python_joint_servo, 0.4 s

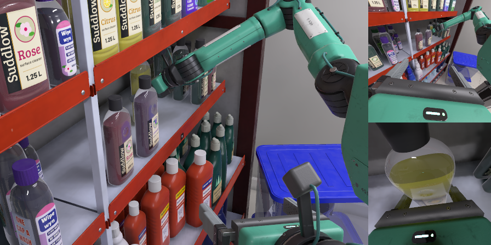R joints 50 115 -75 110 -153 34 89, 423 -790 1172, 62 -57 -53, -67 -74 1, 87. L joints 54 32 -25 112 -68 76 -35, 512 64 1364, -10 -95 -29, -98 14 -10, 110. Torso joints 786. Camera 745 417 1713, -33 -82 -47, -93 37 0
right.servo_j([0.871, 1.999, -1.313, 1.915, -2.665, 0.588, 1.560])
right.gripper.move(0.087)
left.servo_j([0.937, 0.553, -0.436, 1.948, -1.193, 1.326, -0.614])
left.gripper.move(0.110)
torso.move(0.786)

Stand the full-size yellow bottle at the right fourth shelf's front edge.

right.servo_j([0.948, 2.106, -1.407, 2.136, -2.772, 0.702, 1.679])
right.gripper.move(0.081)
left.servo_j([0.937, 0.553, -0.437, 1.947, -1.193, 1.326, -0.614])
